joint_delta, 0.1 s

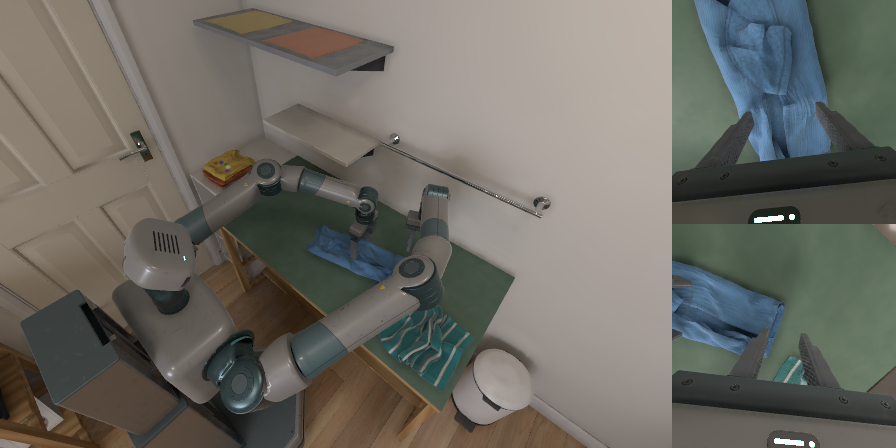R joints 113 25 -120 58 -62 85 1, 764 -275 131, -1 0 -100, 42 -91 -1, 49. L joints 105 -2 -109 64 -69 80 -20, 679 -85 63, 2 1 -100, 99 14 2, 100. Torso joints 537. Base. Camera 44 -499 995, 52 45 -73, 67 -75 2

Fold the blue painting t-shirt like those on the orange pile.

R498498498505501494523500 L511495503529478503435487 B500500500
